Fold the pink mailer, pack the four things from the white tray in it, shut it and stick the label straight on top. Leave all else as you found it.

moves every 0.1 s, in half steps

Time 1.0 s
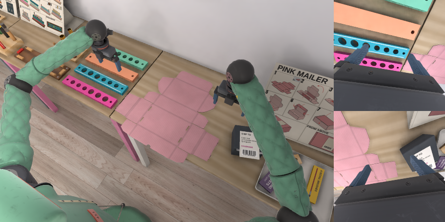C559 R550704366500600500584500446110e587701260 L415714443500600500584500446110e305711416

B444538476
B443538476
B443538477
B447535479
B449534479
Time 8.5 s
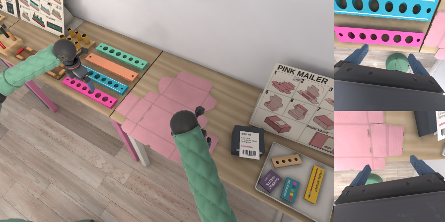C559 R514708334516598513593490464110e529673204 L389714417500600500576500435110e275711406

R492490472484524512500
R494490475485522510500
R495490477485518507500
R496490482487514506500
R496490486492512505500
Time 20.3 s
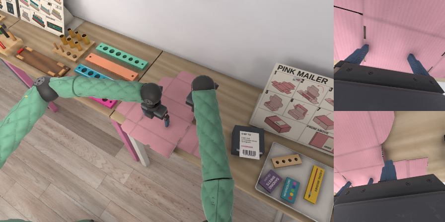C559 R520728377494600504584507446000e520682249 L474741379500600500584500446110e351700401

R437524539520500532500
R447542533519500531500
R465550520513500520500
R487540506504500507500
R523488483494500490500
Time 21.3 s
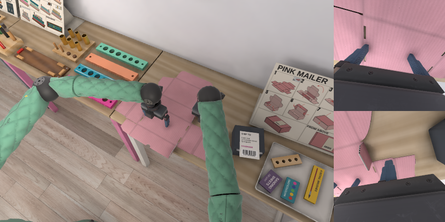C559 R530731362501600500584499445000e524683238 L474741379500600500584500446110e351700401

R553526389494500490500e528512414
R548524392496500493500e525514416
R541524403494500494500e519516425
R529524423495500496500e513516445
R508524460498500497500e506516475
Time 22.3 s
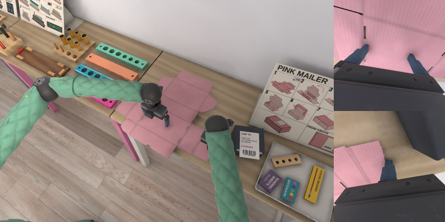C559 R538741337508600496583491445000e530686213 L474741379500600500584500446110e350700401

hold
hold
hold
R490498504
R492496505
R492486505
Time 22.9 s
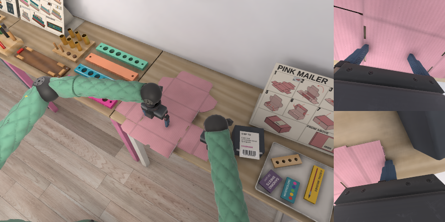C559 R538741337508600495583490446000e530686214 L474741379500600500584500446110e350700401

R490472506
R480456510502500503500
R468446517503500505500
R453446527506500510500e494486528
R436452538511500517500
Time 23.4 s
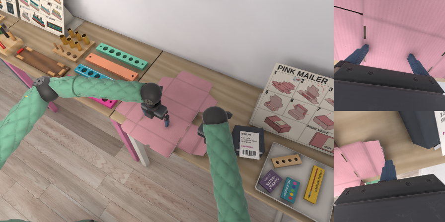C559 R533728341504600498583495445000e529682216 L474741379500600500584500446110e350700401

R426478544516498525500
R431508544519498531500
R463534523513500520500
R495542503504500507500
R511554491494500490500e499514510
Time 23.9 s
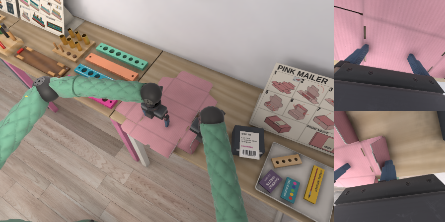C559 R523733347490599506583511446000e529688218 L474741379500600500584500446110e350700401

R515556490486500478500e496502519
R502536499489500483500
R489512505
R487492506
R487482506
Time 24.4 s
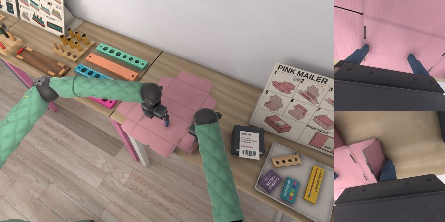C559 R524739347500600500583500445000e529687220 L474741379500600500584500446110e350700401

R484470508
R480464510
R470456516
R459452521
R445458530e488480538
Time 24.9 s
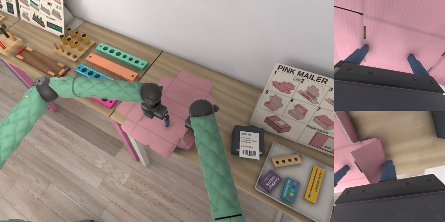C559 R520728350501600500583499445000e528683224 L474741379500600500584500446110e350700401

R440472535501498502500e487488543
R436486538e486498549
R443494533
R487474506
R536444475
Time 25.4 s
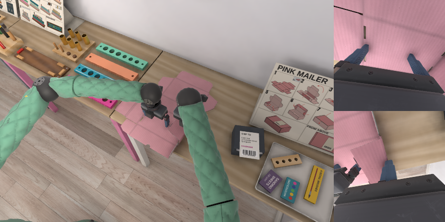C559 R512720355500600500584499445000e525678231 L474741379500600500584500446110e351700401

R563416458
R563412458e503468467
R536448475
R509480492
R498498501
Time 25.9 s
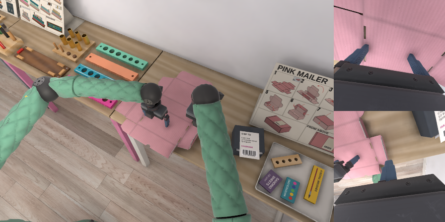C559 R522706348500600500584500445000e526672224 L474741379500600500584500446110e350700401

hold
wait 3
R497500499
hold
hold
hold
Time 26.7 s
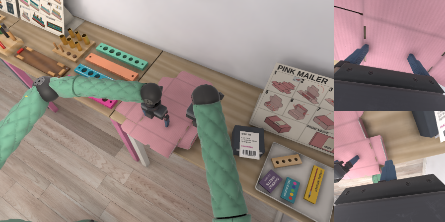C559 R522706348500600500584500445000e526672223 L474741379500600500584500446110e350700401

R463502521500500500540 L485490498500502500460
R429506542499500498540 L467458497500508500460e483482506
R413506552498500497540 L451450498500526500460e473476510
R414500547501500497540 L442464494499544503460
R413506545502500499540e477506569 L437484494499558506460
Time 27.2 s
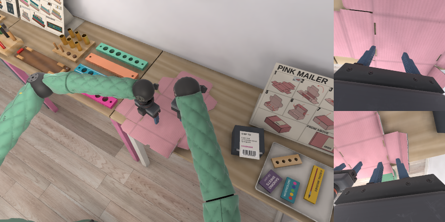C559 R506708358501600499584499445044e523672235 L465734379499600500573501431070e343696404

R418508547500500500540e475502570 L442490498499562506460
R421514547499500498540e471504575 L441498499499564506460
R429522545499500498524e473512569 L439502501498564504460
R443534533e479520553 L442500501498562504471
R459550521 L441496499500564504500
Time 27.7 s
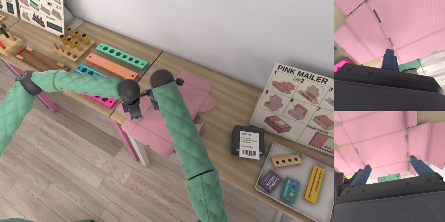C559 R487714371502600499584497445108e518671249 L449733380495600501521502402000e330695407

R479572511 L441496497500566504500
R492584503 L442496498499564506500
R499592498e504554510 L443500500499564506500
R501590497e503548508 L443502500498562504500
R499558498 L452516499499550503500
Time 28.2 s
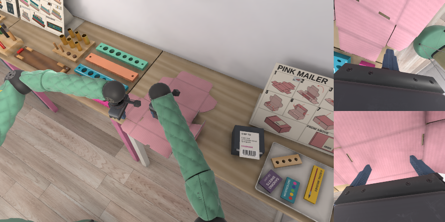C559 R484737373502600499584497445108e519682252 L433733380493600504461501408000e316696409

R499528498 L464532499499538503500
R501514497 L482524497499522503500
R501516497 L496510498
R501522497 L502510496
R501528497 L505520497
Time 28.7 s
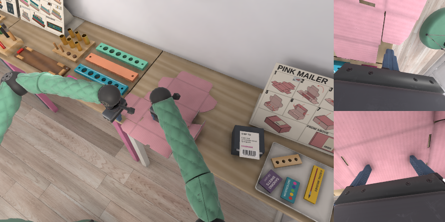C559 R484741373501600500584499445108e519685251 L429739380493600505445500416000e312699409

R501528497 L508516495
L510506494
L512500493
R501528497 L512500493
L508500495
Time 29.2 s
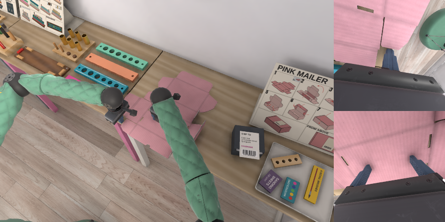C559 R484741373501600500584500445108e519686251 L431741379492600505445500416000e315700409

hold
hold
L502500496e509496499
L504500495e509500499
Le509504499
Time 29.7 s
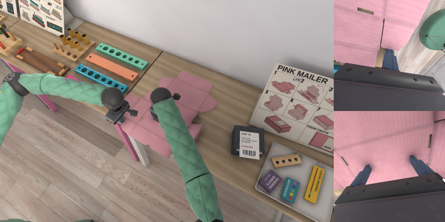C559 R484741373500600500584500445108e519686251 L431741379492600505445500416000e315699409

hold
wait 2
L503500498
L505496497
L505488497
L506476494
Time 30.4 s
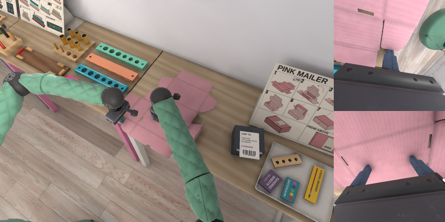C559 R484741373500600500584500445108e519686251 L431740378492600505445500416000e316699409

L514458489
Re494512513 L524448482497500495500e522462498
L541446475493500488500e524450497
L547452470491500482500e524472497
L557472462488500477500e525512498
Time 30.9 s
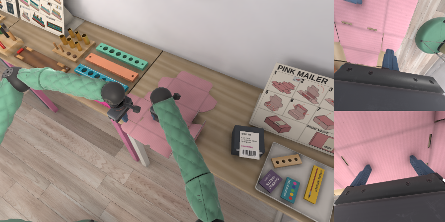C559 R484741373501600500584500445108e519685251 L441728372501600500445500416000e320690408

L564496460482500471500e521534499
L561524462480500468500
L551542468481500469500
L532550480487500480500
L507538493497500495500
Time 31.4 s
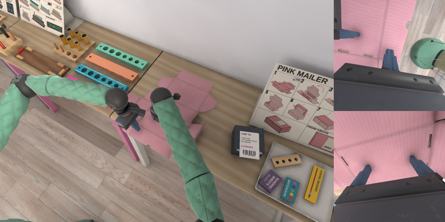C559 R484741373500600500584500445108e519685251 L453737364522596485445500416000e322702408

L474488514506500510500
L442442539515500524500
Re494514513 L430446565519500531500e485440502
L438484586519500531500e488456500
L478508604515500524500
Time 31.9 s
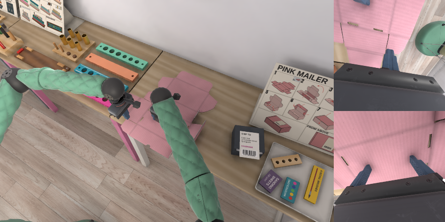C559 R484741373501600500584500445108e519685251 L440730381502600499445500416000e318692409

L519518613508500514500
L542524615505500508500
L544524616505500508500e555502494
Re496520512 L546524615506500506500
L546524611506500506500
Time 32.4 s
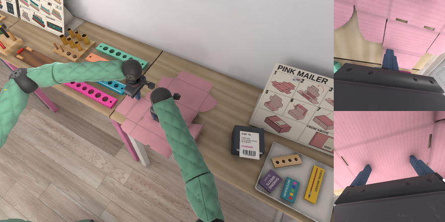C559 R484741373501600500584500445108e519685251 L452736411494600503445499416000e328691407

L533530576
L521526537
L511516510
L511504498503500501500e523502495
L512500493e520498494
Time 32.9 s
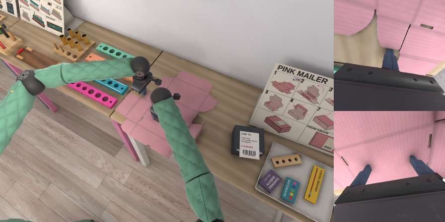C559 R484741373501600500584500445108e519685251 L457741418492600505445500416000e335693406

L512500493
hold
hold
L504498495
L504496495
L504488495
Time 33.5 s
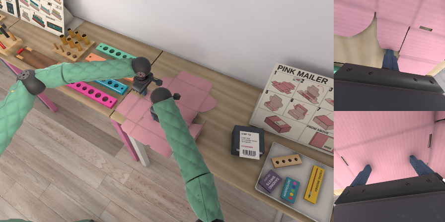C559 R484741373500600500584500445108e519686251 L457741418492600505445500416000e336693405

L507476493
L514460489498500497500
L524450482497500495500
L540450473494500490500
L553460464491500482500
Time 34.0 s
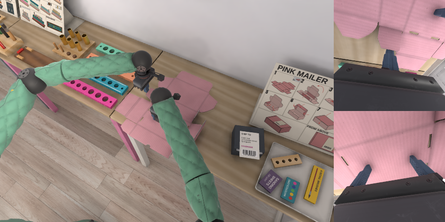C559 R484741373501600500584500445108e519686251 L463730414496600502446500416000e339689405

L563478458487500475500e529516494
L568496455481500469500e523532495
L561522462480500468500
L551544468481500469500
L531550481488500481500
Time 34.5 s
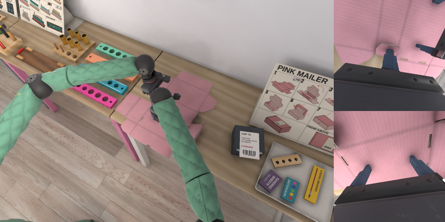C559 R484741373500600500584500445108e519686251 L478734404521597486446500416000e342698404

L509538492497500495500
L472488513506500510500
Re494514513 L436442530515500524500e492446503
L409446531519500531500e473442505
L395482514519500531500e460464508
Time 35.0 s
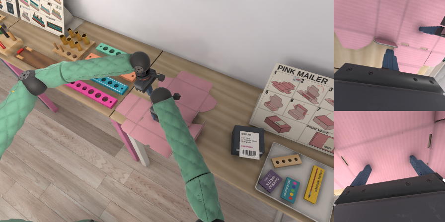C559 R484741373501600500584500445108e519685251 L464730410506600497446500416000e338693405

Re495520515 L399508474514500522500e450488510
L408520433507500515500e438506510
L416524411504500510500e444516509
L417522406503500508500e448514507
L415524402503500508500e451512505
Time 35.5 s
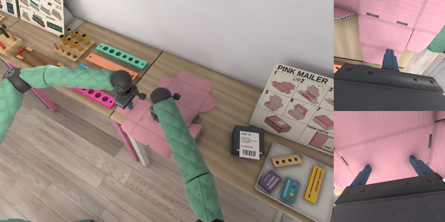C559 R484741373501600500584500445108e519685251 L440735391496600504446501416000e320692408

L420526406503500508500
L447526434
L478528464499500503500
L497520480499500503500
L507506489
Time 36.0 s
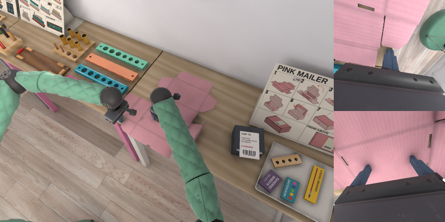C559 R484741373501600500584500445108e519686251 L430741379493600505446500416000e313695409

L511502491
L511500491
hold
L504500495
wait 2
L505500497
L505496497
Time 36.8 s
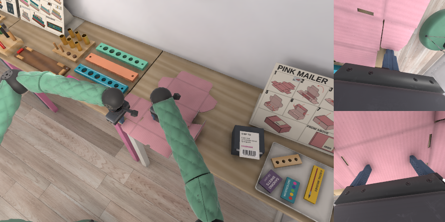C559 R484741373501600500584500445108e519686251 L432741378492600505446500416000e315695409

L505488497
L508476495
L515460490
L525450484499502494500e522482498
L541450475493502488500e527486497
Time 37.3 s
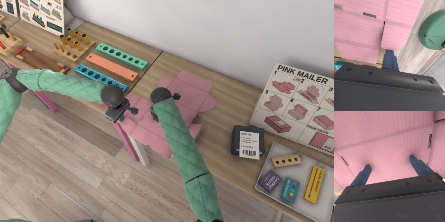C559 R484741373501600500584500445108e519686251 L433734377492600505446500416000e318691409

L554458466489500483500
L563478458485500476500
L568496458483500468500
L563522461482500467500
L550542466481500469500
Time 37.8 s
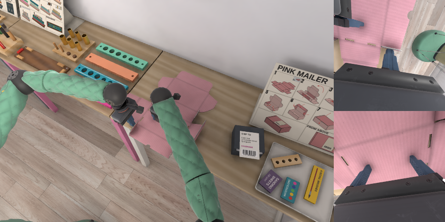C559 R484741373501600500584500445108e519686251 L449730367515599491445500416000e323697408

L531550478487500480500e499554498
L510540494496500493500e497528499
L475490513506500510500
L444444535514500522500
L428444559518500529500
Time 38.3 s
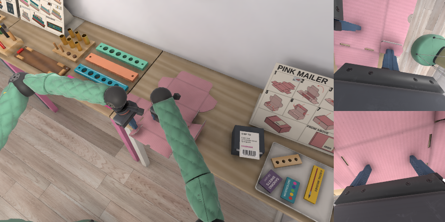C559 R484741373500600500584500445108e519685251 L448732368515598490445500416000e320698408

L422474579519500531500
L433494596516500525500e468472501
L445498605511500517500e463486502
L453498610506500510500e468496501
L457500612505500508500e465498501
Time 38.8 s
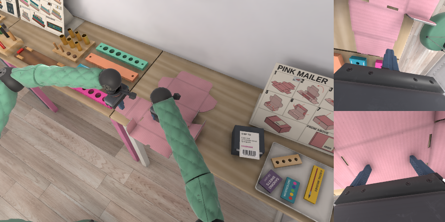C559 R484741373501600500584500445108e519685251 L432729394497600502445500416000e310691409

L460506605505500508500e477504500
L466512590504500507500e481508500
L483530548e496510500
L495550515
L505544497
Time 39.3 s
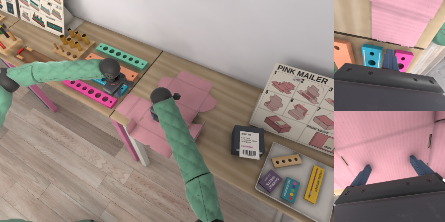C559 R484741373501600500584500445108e519686251 L426737413493600504445500416000e304693409

L506532494
L510514494
L512502493
L511500491
L511498491
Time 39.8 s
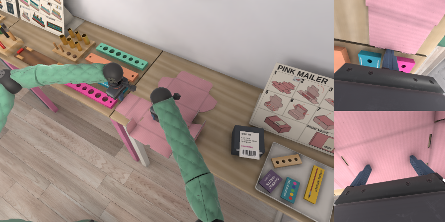C559 R484741373501600500584500445108e519686251 L428741412493600505445500416000e306695409

hold
hold
hold
L507494493
L507486493499500498500
L511472491
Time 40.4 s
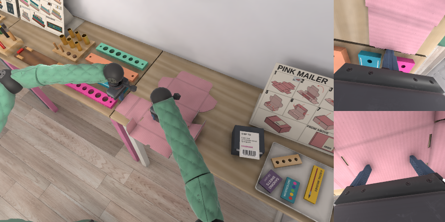C559 R484741373500600500584500445108e519686251 L428741412491599505446500416000e307695409

L518450487
L528440480499500494500
L544446472494500487500
L550456466489500483500e528498499
L554472454485500476500e523510500
